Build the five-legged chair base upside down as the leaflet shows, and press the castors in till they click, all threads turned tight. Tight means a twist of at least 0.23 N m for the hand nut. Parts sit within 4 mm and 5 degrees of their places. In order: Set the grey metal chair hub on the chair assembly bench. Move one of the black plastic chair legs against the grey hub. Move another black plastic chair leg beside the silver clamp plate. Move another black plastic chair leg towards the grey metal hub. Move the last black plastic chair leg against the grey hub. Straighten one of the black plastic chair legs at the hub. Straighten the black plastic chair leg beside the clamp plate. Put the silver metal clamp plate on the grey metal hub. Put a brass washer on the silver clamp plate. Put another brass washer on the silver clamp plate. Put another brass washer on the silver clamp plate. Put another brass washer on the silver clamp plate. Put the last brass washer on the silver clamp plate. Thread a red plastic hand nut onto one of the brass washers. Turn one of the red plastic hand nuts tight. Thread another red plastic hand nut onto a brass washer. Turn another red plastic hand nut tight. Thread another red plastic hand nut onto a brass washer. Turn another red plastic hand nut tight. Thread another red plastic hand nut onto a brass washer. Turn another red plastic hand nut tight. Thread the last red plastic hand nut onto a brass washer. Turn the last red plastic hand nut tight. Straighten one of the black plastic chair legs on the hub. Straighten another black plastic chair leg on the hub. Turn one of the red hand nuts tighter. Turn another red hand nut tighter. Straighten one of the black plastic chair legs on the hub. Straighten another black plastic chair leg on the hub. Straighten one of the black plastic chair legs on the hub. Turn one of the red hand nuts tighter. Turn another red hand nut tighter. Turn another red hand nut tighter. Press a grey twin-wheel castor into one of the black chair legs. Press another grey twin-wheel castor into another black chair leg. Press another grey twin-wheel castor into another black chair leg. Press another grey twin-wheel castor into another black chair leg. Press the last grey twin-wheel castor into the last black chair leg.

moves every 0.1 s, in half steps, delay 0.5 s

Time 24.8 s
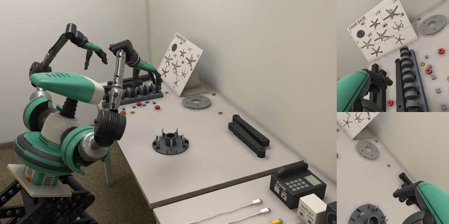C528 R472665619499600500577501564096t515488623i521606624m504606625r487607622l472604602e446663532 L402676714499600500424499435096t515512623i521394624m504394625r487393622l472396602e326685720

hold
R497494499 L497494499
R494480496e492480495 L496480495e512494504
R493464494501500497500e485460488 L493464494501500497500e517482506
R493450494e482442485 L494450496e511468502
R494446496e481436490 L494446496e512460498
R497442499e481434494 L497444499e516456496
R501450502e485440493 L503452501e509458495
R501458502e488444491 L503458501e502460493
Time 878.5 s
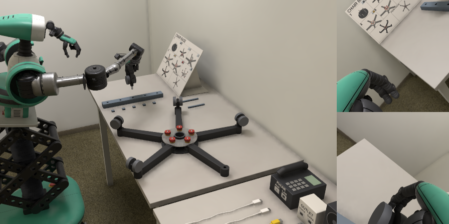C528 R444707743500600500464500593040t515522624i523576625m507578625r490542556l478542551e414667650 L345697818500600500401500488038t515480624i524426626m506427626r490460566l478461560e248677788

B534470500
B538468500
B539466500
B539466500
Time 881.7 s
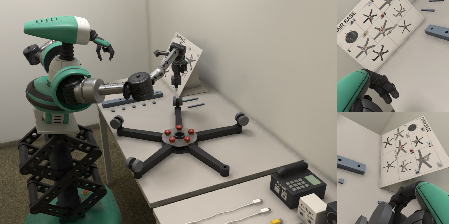C528 R509692696500600501513499599041t515522624i523576626m506578625r490543556l478542551e468658599 L400697799500600500401500488038t515480624i524426626m506427626r490460566l478461560e303677768

R535498398500554500500e464494449
R535498398500554500500
R537498397500552500500
R536498395498552501500
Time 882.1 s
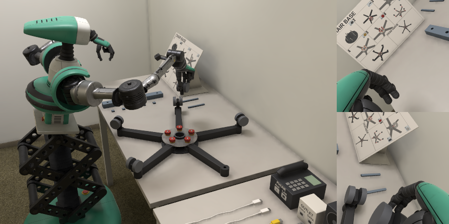C528 R516692674501600502549498587041t515522624i523576626m506578625r490543556l478542551e461658581 L400697799500600500401500488038t515480624i524426626m506427626r490460566l478461560e303677768

R537498397497554499500
R537498397499554498500
R537498397499552498500
R537498397500552500500
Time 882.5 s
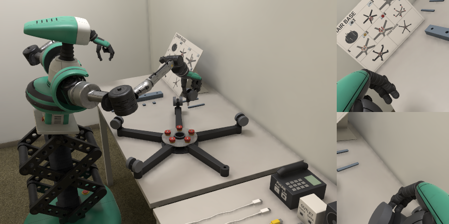C528 R523692652501600502579498561041t515522624i523576626m506578625r490543556l478542551e453659569 L400697799500600500401500488038t515480624i524426626m506427626r490460566l478461560e304677769

R537498397500554500500e490496489
R537498397500554500500t500519496i501491499
R535498398497552499500
R535500398497552499500
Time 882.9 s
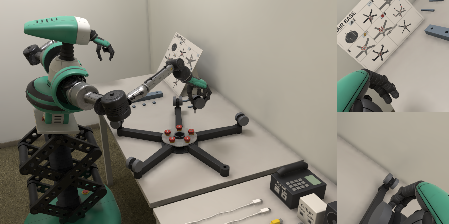C528 R531692630502600501596498527041t515522624i523576626m506578625r490543556l478542551e448661563 L400697799500600500401500488038t515480624i524426626m506427626r490460566l478461560e304677769

R537500397499554498500
R537498399500554500500
R537500399498552501500
R537504399498552501500e524488525
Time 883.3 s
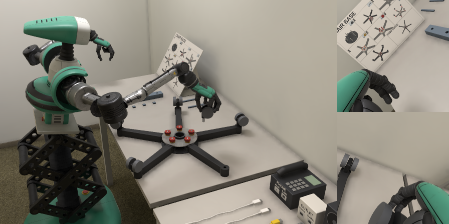C528 R538692608503600501599497488041t515522624i523576626m506578625r490543556l478542551e445661561 L400697799500600500401500488038t515480624i524426626m506427626r490460566l478461560e303677768

R537516403497550499500e528490530
R533532411497546499500t503520495i500492498e531498533
R523564436498534501500e522510526
R516582462500522500500
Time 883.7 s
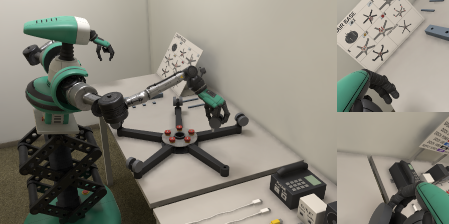C528 R544692588503600499589497455041t514521624i524575626m506578625r490543556l478542551e446661562 L400697799500600500401500488038t515480624i524426626m506427626r490460566l478461560e303677768

R508574482499510498500
R503556490499506498500
R500528496
hold
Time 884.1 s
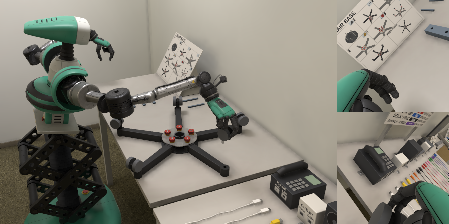C528 R552696565502600497564497423041t514521624i524575626m506578625r490543556l478542551e452660568 L400697799500600500401500488038t515480624i524426626m506427626r490460566l478461560e304678768

hold
R500498500
R500502500
R493514498501502502500
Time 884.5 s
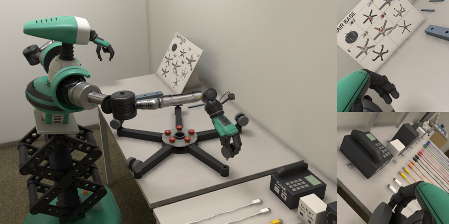C528 R554709559502600497555496417041t515521624i524576625m506578625r490543556l478542551e454663570 L400697799500600500401500488038t515480624i524426626m506427626r490460566l478461560e303677768

R487524499503502503500
R487526499503502503500
R494522500
R498516501
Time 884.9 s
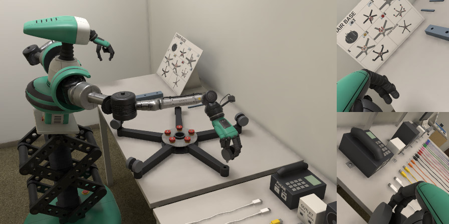C528 R554712559502600497554496416041t515521624i524576625m506578625r490543556l478542551e454664570 L400697799500600500401500488038t515480624i524426626m506427626r490460566l478461560e303677768

R500514500
R500512500
R500510500
hold
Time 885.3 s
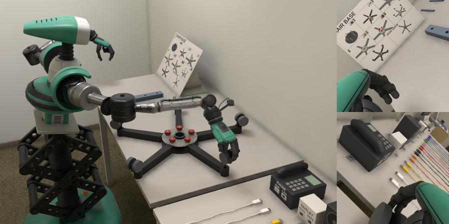C528 R552716559501600498553498415041t515521624i524576625m506578625r490543556l478542551e454665569 L400697799500600500401500488038t515480624i524426626m506427626r490460566l478461560e303677768

hold
hold
hold
R499504498503500501500t503525493i500489498m499486495
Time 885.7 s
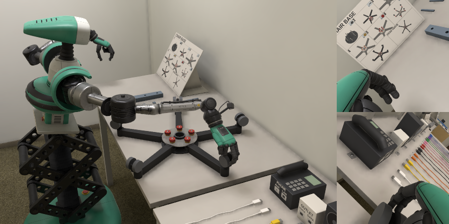C528 R552720559500600498553498415041t515521624i524576625m506578625r490543556l478542551e454666569 L400697799500600500401500488038t515480624i524426626m506427626r490460566l478461560e303677768

R499508498t505538486i499482496m499480493r500500501
R499510498t505544482i498479495m499477492
R498510501t505545480i498478494m499476491
R498512501m499475491
R500514500t504544480i499482495m500473490r500500499
R500514500
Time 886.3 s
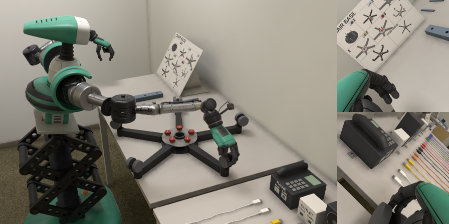C528 R552720559500600499553499415041t515521624i524575625m506578625r490543556l478542551e454666569 L400697799500600500401500488038t515480624i524426626m506427626r490460566l478461560e303677768

R500522500
R500528500
R500534500
Rt504544480i498479494m498475492
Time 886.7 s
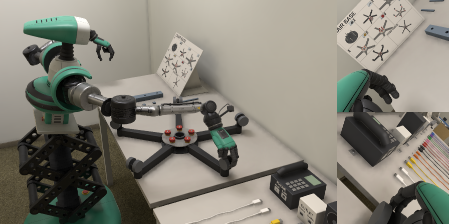C528 R552723559500600499553499415037t516523624i523572625m506578625r490543557l478542551e454667569 L400697799500600500401500488038t515480624i524426626m506427626r490460566l478461560e303677768

R499532498501500504500
hold
hold
R499532498
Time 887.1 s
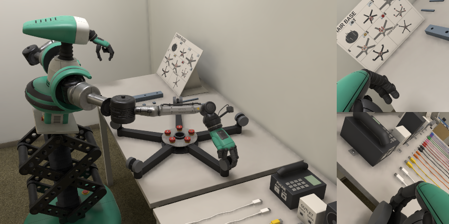C528 R552724558501600499553499415037t516524624i523572625m507578625r490543556l478542551e454668569 L399697799500600500401500488038t515480624i524426626m506427626r490460566l478461560e303677768

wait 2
R501518497
R501504497
R499498498
R499492498
R499490498
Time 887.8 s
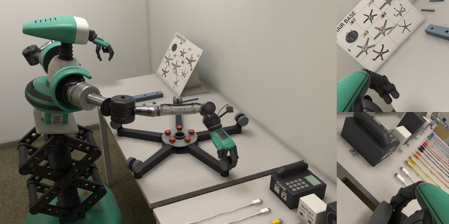C528 R552724559502600499553499415037t516524624i523572625m506579625r490543556l478542551e454668569 L399697799500600500401500488038t515480624i524426626m506427626r490460566l478461560e303677768

R499488498
hold
R499488498
hold
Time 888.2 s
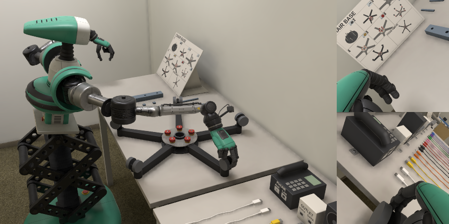C528 R552723559500600499553499415037t516523624i522572625m506578625r490543556l478542551e454668569 L400697799500600500401500488038t515480624i524426626m506427626r490460566l478461560e303677768

hold
R499494498t502525493i500490498m500487497
R499500498t500501500i500500501m500499500
Rt500499500i500501500m500501500
Rt500499500i500502500m499502500
Ri500502500m500502500
Rt500499499i500503500m500503500
Rt499490499i500510500m500508500r500499504l500499503
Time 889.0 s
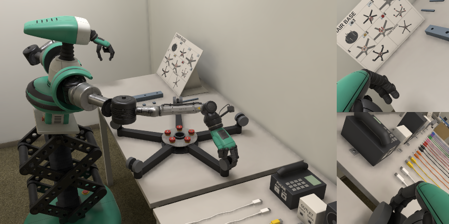C528 R552723559500600500553500415037t516522625i522571625m506578625r490543556l478542551e454667569 L400697799500600500401500488038t515480624i524426626m506427626r490460566l478461560e303677768

R500498500t499484499i501515500m500512500
R500482500t499487500i501513500m500510500r500497504l501498506
R500464500t500495500i501506500m500504500r500499505e502484499
R498444501i501500500m500499500r500499505l500500503e499478498
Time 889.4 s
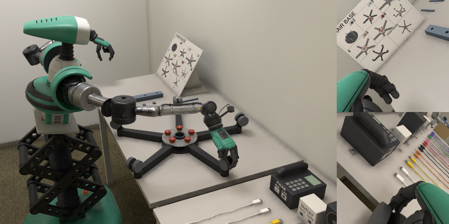C528 R552723558500600500553500415043t516519625i522573625m506580625r490543556l478542551e454667569 L400697799500600500401500489038t515480624i524426626m506427626r490460566l478461560e303677768

R498432501t500501500i500498500m500497500r500501503l500500502
R500436500t500501500m500496500r500500502l500500502
R499450498r500500502
R500470500
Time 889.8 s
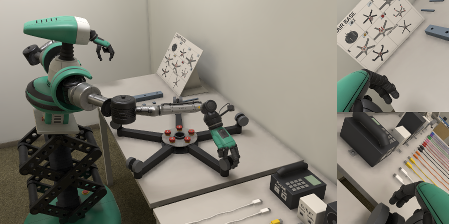C528 R552722558500600500553500415069t515506624i523588625m506591626r490541560l478540555e454667569 L400697799500600500401500488038t515480624i524426626m506427626r490460566l478461560e303677768

hold
hold
hold
R479496508500484500500
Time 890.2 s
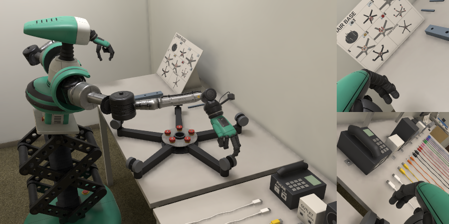C528 R552708559500600500553500415068t515506624i524587625m506589626r490540565l478539559e454663569 L400697799500600500401500488038t515480624i524426626m506427626r490460566l478461560e304677769

R453492517500468500500
R425488523500454500500
R411486531500442500500
R404488533498436501500
R402488536498434501500
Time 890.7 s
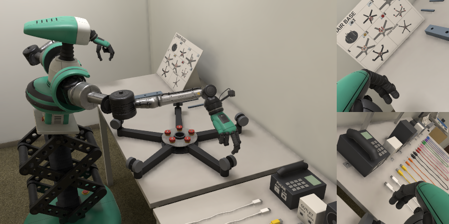C528 R552706559500600500553500415067t515506624i524587625m506588626r490540566l478539559e454662569 L400697799500600500401500488038t515480624i524426626m506427626r490460566l478461560e304677769

R402490536501434502500
R401488537501434502500e404532465
R401490537501434502500e410534476
R402490536501434502500e417536488
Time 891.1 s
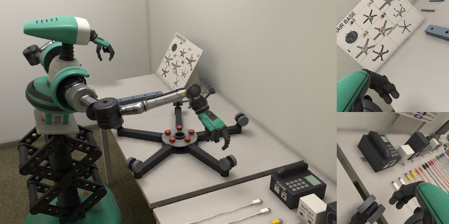C528 R541705563500600500573500431067t515506624i524587625m506588626r490540566l478539559e438665555 L400697799500600500401500488038t515480624i524426626m506427626r490460566l478461560e304677769

R402490536501434502500e424532492
R402492536499434503500e433528497
R406492535499436503500e441526501
R414492534501440502500e453526505
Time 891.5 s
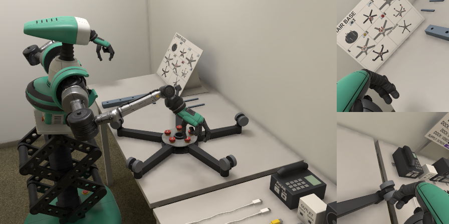C528 R519702572500600499598499478067t515506624i524587625m506588626r490540566l478539559e417671546 L400697799500600500401500488038t515480624i524426626m506427626r490460566l478461560e304678769

R431494526501452504500e465522504
R449496519501466504500e482514504
R474498510501482502500
R491500503
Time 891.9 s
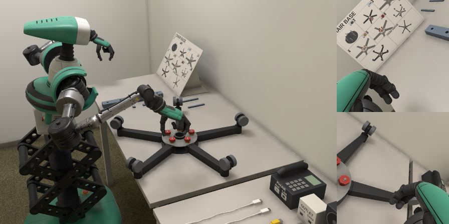C528 R499700580501600499597500525067t515506624i524587625m506588626r490540566l478539559e401678543 L400697799500600500401500488038t515480624i524426626m506427626r490460566l478461560e304677769

R498498501501498502500
hold
hold
hold
